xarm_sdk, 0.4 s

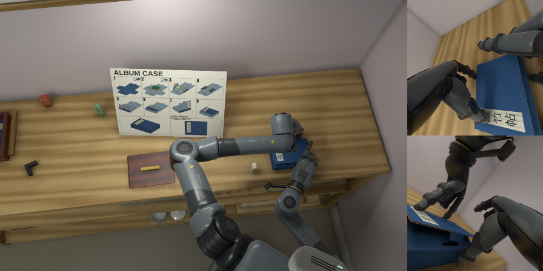R 547 103 850, 75 0 -67, 67 1 75, 71, tips 17 -13 122, 29 105 124, 6 43 75, -13 40 67. L 586 199 823, -18 7 -98, -91 36 19, 56, tips 17 2 124, 28 -95 125, 6 -44 74, -13 -40 66. Base. Camera -55 186 2209, 32 20 -93, 53 -85 0
right.set_servo_cartesian([546.8, 103.0, 850.0, 131.8, 0.5, 90.1])
right.set_gripper_position(625)
right.move_thumb(17.2, -12.7, 122.0)
right.move_index(29.0, 105.3, 123.7)
right.move_middle(5.6, 43.5, 75.3)
right.move_ring(-13.1, 40.3, 66.8)
left.set_servo_cartesian([585.6, 198.6, 823.2, 169.1, 0.0, -111.7])
left.set_gripper_position(492)
left.move_thumb(16.9, 2.5, 123.5)
left.move_index(28.0, -95.3, 124.9)
left.move_middle(5.6, -43.8, 73.5)
left.move_ring(-13.1, -40.5, 65.8)
base.move(0.0, 0.0, 0.0)

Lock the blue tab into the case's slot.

right.set_servo_cartesian([546.8, 102.9, 849.9, 131.8, 0.5, 90.1])
right.set_gripper_position(622)
right.move_thumb(17.1, -12.6, 122.0)
right.move_index(29.2, 106.0, 123.1)
right.move_middle(5.6, 43.7, 75.6)
right.move_ring(-13.1, 39.5, 66.6)
left.set_servo_cartesian([587.9, 200.1, 822.1, 169.3, 0.0, -111.7])
left.set_gripper_position(482)
left.move_thumb(17.2, 2.1, 123.6)
left.move_index(27.8, -94.6, 124.6)
left.move_middle(5.6, -43.8, 73.7)
left.move_ring(-13.2, -40.5, 65.5)
